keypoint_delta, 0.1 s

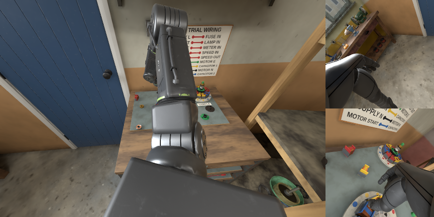R 16 450 622, -2 100 3, 90 0 44, 25, tips 13 14 104, 12 65 105, 6 37 62, -8 34 55, -18 33 50. L -504 340 -221, 0 100 0, 97 0 -26, 81, tips 13 10 103, 18 -89 104, 3 -90 105, -11 -90 102, -24 -88 86. Base. Head -75 43. Camera 1406, 0 68 73, 100 0 0

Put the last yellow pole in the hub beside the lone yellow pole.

R544505532477496527480495540t500500500i500500500m500500500r500500500l500500500 L500500500500500500500500500 B500500500 E500500
